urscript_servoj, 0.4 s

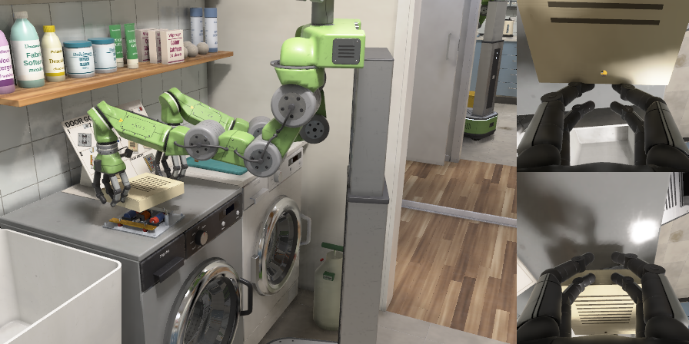R joints -10 -8 79 46 128 146 -19, 527 -88 949, 6 12 -99, -90 44 0, 24, tips 18 -20 147, 18 20 146, -18 20 147, -18 -20 147. L joints -6 28 59 17 50 -133 29, 633 133 954, 0 -2 -100, -90 44 0, 24, tips 19 20 146, 18 -20 147, -18 -20 146, -18 20 146. Torso joints 696. Base. Camera -25 1537 1573, 14 -93 -34, -99 -15 0
servoj([-0.1805, -0.1422, 1.3757, 0.8050, 2.2396, 2.5486, -0.3359]) # right
rq_move(207) # right
set_thumb([0.018, -0.020, 0.147]) # right
set_index([0.018, 0.020, 0.146]) # right
set_middle([-0.018, 0.020, 0.147]) # right
set_ring([-0.018, -0.020, 0.147]) # right
servoj([-0.1085, 0.4965, 1.0316, 0.3025, 0.8678, -2.3133, 0.5116]) # left
rq_move(206) # left
set_thumb([0.019, 0.020, 0.146]) # left
set_index([0.018, -0.020, 0.147]) # left
set_middle([-0.018, -0.020, 0.146]) # left
set_ring([-0.018, 0.020, 0.146]) # left
set_torso([0.696])
set_base([0.000, 0.000, 0.0000])

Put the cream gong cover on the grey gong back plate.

servoj([-0.1861, -0.1361, 1.3714, 0.8074, 2.2450, 2.5486, -0.3269]) # right
set_middle([-0.018, 0.022, 0.147]) # right
set_ring([-0.018, -0.023, 0.147]) # right
servoj([-0.1129, 0.4921, 1.0355, 0.3019, 0.8743, -2.3134, 0.5127]) # left
rq_move(208) # left
set_thumb([0.019, 0.020, 0.147]) # left
set_index([0.018, -0.019, 0.147]) # left
set_middle([-0.018, -0.020, 0.147]) # left
set_ring([-0.018, 0.020, 0.147]) # left
set_base([-0.002, 0.017, 0.0454])
